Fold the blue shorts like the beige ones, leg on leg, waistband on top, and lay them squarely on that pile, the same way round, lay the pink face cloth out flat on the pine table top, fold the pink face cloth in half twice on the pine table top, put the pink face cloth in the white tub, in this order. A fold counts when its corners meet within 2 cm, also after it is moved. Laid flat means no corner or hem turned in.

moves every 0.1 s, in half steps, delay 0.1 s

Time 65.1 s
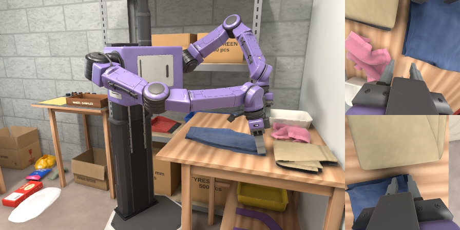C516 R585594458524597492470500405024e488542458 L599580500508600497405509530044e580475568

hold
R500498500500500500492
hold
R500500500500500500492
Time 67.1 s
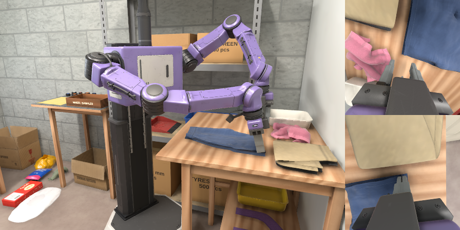C516 R584594456525597492470500405002e486543456 L599580500508600497405509530044e580475568

R490500490
R495500493
hold
hold
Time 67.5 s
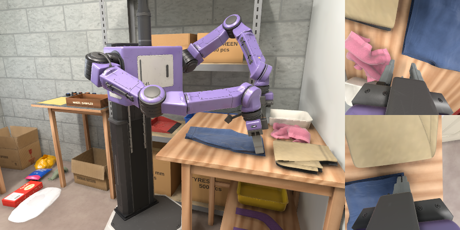C516 R582594455525597492470500405002e484544454 L599580500508600497405509530044e580475568

hold
R499498498500500500512 L496498501
R498498497500500500516 L493498500501502502500
R497498495 L485496503502502506500
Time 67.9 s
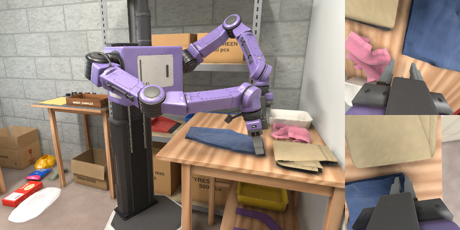C516 R582594454525597492470500405018e484544454 L598580500508600497405509530044e580475568

R497500492500500500504 L478494503503502508503
R496500488 L467494506502502510500
R494498485500500500504 L456492507505502511500
R492496479 L441492510509502509500e493490497
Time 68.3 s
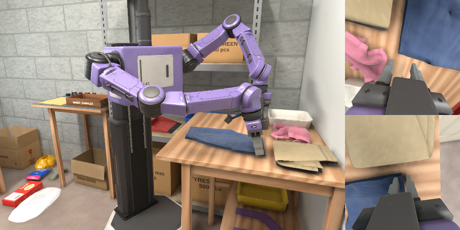C516 R581594453525597492470500405026e484544453 L594579501503600499405504531047e580475568

R492496474 L427492515512500504503e484480484
R489494471 L412494518516500498500e472468471
R488494469500500500505 L402494520519500496500e462462460
R485488469 L396496519517500496500
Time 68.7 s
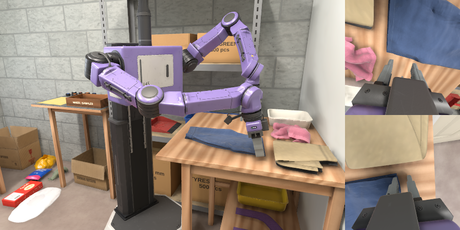C516 R580593449525597492470500405031e483543451 L584578503502600505405501531050e578472567

R483482473500500500504 L395498518512500496503
R475472476 L392502517
R469462480500500500503e473504472 L392506517
R464456484 L392508517
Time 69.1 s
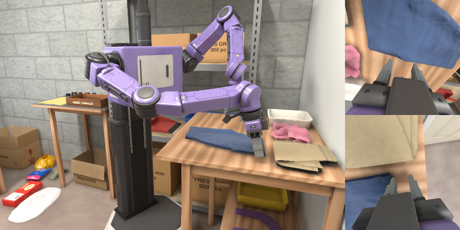C516 R577591445525597492470500405038e480543448 L567578505504599511405501531053e571466560

R459456487500498500504 L397510517e469480470
R458462488498492501500 L408510516
R457470491497484502504 L417510514501500502503
R458478496492472503500 L426510513
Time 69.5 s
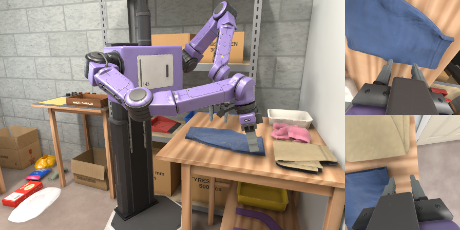C516 R571584443525596492472500404046e475544443 L552580508505599511405501531053e565462555

R457482498491460504505e464508474 L430510512
R454486501488452504500e463510475 L435512512
R453488499486448505504e461510476 L436512511498500501500
R451490500486448505500e458508476 L439512511
